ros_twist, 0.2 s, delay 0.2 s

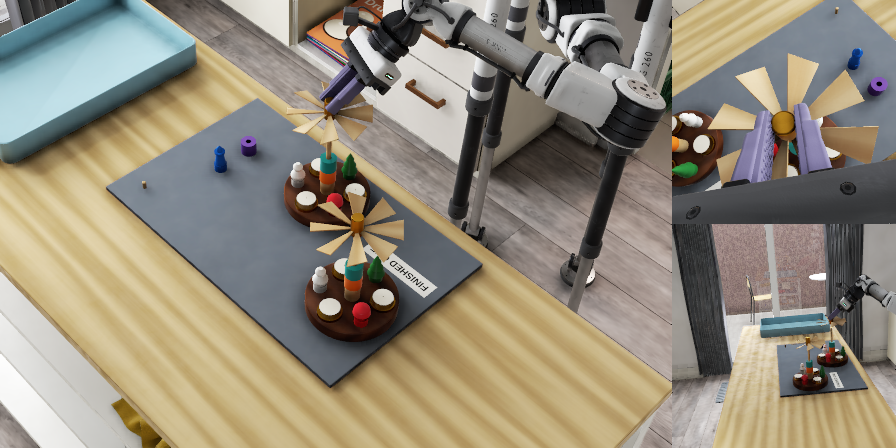R 622 -320 243, 48 -52 -71, -73 -68 0, 19. Base. Camera 1879 129 1400, -64 -22 -74, -36 93 3

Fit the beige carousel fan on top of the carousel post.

twist: {linear: {x: -0.001, y: 0.000, z: -0.041}, angular: {x: 0.00, y: 0.00, z: 0.00}}
gripper: {position: 0.013}
cmd_vel: {linear: {x: 0.000, y: 0.000}, angular: {z: 0.00}}
